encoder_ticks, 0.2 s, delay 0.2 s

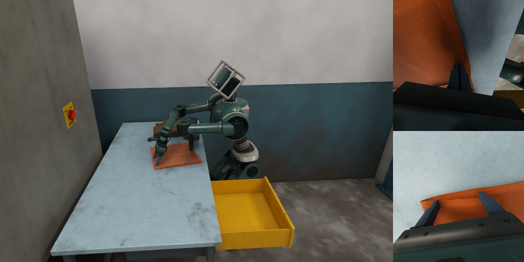R joints 84 2 -97 73 -113 71 66, 547 66 822, 36 6 -93, 17 -99 0, 93. L joints 88 -6 -104 103 85 -86 -2, 290 -74 816, 6 14 -99, -93 37 -1, 3. Torso joints 328. Base. Camera 448 1542 1686, -11 -91 -41, -99 13 -1
2999,2073,939,2873,759,2858,2801,93,3055,1984,868,3223,3010,1070,2024,3,328,0,0,2048

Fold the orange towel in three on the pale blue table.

3022,2088,955,2894,779,2880,2794,93,3072,1982,894,3219,3034,1056,1924,43,328,0,0,2048
